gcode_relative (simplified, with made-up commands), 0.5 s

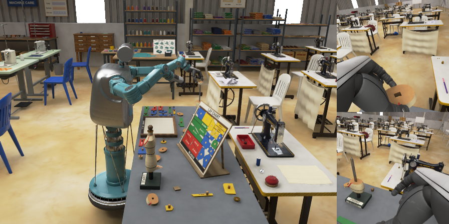R 488 -198 336, 1 58 -81, 100 0 1, 41, tips 15 8 125, 15 85 126, 6 43 74. L 689 182 291, 32 -45 -83, -82 -57 -1, 26, tips 16 -17 124, 15 -71 125, 7 -44 64. Base. Camera 374 -2191 854, 3 94 -33, 100 -2 1

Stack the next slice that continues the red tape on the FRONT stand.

T2 G91 G1 X10.3 Y-62.2 Z40.8 A-0.8 B-0.1 C-27.6 S11.3
T2 M100 (thumb) -0.2 0.5 0.1
T2 M100 (index) -0.4 -1.9 0.2
T2 M100 (middle) 0.0 -1.0 -0.7
